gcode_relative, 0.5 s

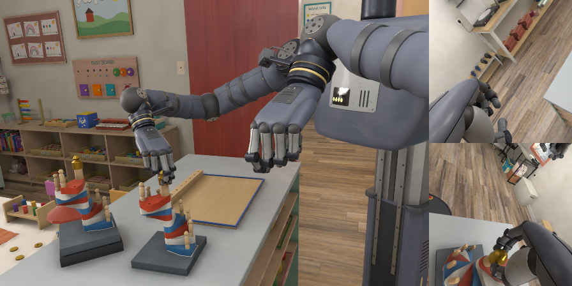R 479 -288 228, 0 0 -100, -4 100 0, 18, tips 15 31 124, 24 65 125, 6 64 124, -10 40 64, -22 39 58. L 453 115 353, 0 0 -100, -98 -18 0, 9, tips 18 -30 106, 18 -64 107, 7 -44 74, -10 -40 66, -22 -39 59. Base. Camera 782 494 541, -49 -83 -26, -85 52 -5

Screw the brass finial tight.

T1 G91 G1 X-0.8 Y-0.1 Z-2.4 A-0.3 B0.2 C-27.4 S1.7
T1 M100 (thumb) -0.3 1.6 -0.7
T1 M100 (index) -0.9 -1.1 -0.8
T1 M100 (middle) 0.2 -2.0 -0.4
T1 M100 (ring) 0.1 -0.1 -4.2
T1 M100 (little) 0.6 0.3 -3.5
T2 G91 G1 X0.0 Y0.0 Z0.0 A0.0 B0.0 C0.0 S9.4
